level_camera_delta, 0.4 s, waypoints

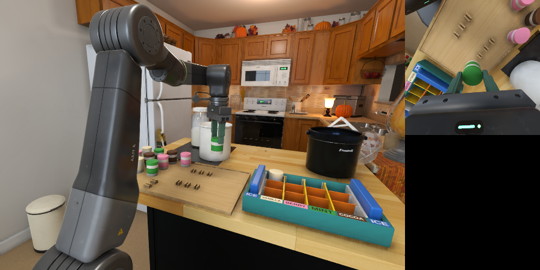R 58 171 709, -1 100 0, -36 0 93, 46. Base. Camera 337, 0 22 98, 100 -2 0

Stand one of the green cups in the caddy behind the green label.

R645500444500500499497 B500500500
